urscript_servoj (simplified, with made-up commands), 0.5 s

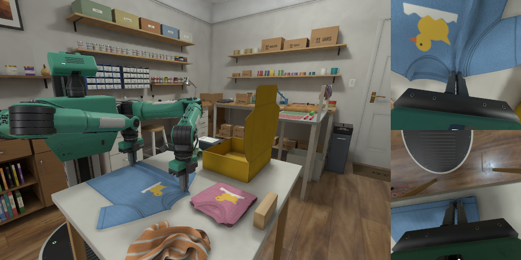R joints 100 -8 -98 111 -84 79 -73, 316 154 15, 1 -1 -100, -18 98 -1, 7. L joints 98 37 -103 87 97 -82 59, 655 209 14, 0 0 -100, -17 99 0, 4. Torso joints 473. Base. Camera 1152 -174 401, -72 64 -25, 66 75 0
right: servoj([1.7442, -0.1335, -1.7075, 1.9326, -1.4701, 1.3736, -1.2791])
right: rq_move(239)
left: servoj([1.7044, 0.6430, -1.7938, 1.5262, 1.6867, -1.4332, 1.0292])
left: rq_move(246)
set_torso([0.473])
set_base([0.000, 0.000, 0.0000])

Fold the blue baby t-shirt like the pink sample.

right: servoj([1.7853, -0.1232, -1.6518, 1.9394, -1.4211, 1.4113, -1.2816])
right: rq_move(250)
left: servoj([1.7391, 0.6450, -1.7675, 1.5260, 1.7100, -1.4849, 1.0286])
left: rq_move(249)
